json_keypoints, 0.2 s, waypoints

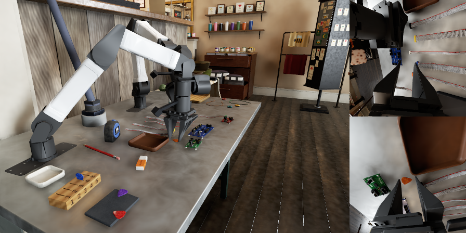R 389 -54 15, -4 2 -100, -98 18 5, 37. L 345 88 103, 41 -33 -85, -77 38 -52, 33. Camera 640 -731 325, -33 89 -31, 94 35 0
{"right": {"points": [394.6, -57.1, 134.5, 417.3, -59.4, 13.4, 361.7, -49.4, 15.9]}, "left": {"points": [295.4, 126.7, 205.4, 324.4, 97.6, 89.6, 364.9, 77.5, 116.8]}}

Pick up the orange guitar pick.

{"right": {"points": [390.8, -54.1, 137.9, 416.1, -56.0, 17.2, 360.5, -46.0, 18.6]}, "left": {"points": [295.5, 126.7, 205.4, 324.4, 97.6, 89.6, 364.9, 77.5, 116.8]}}
